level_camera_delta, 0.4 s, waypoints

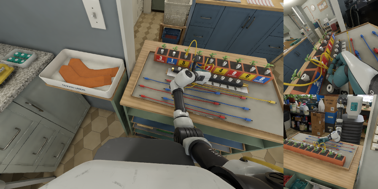R 380 557 525, 33 47 82, 92 3 -39, 0, tips 21 40 105, 20 49 106, 7 45 63, -10 43 56, -22 42 51. Base. Head 3 57. Camera 631, 0 85 53, 100 0 0

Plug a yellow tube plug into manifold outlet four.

R500496502500500500504t497490501i498515501m499499510r500496507l500499506 B500500500
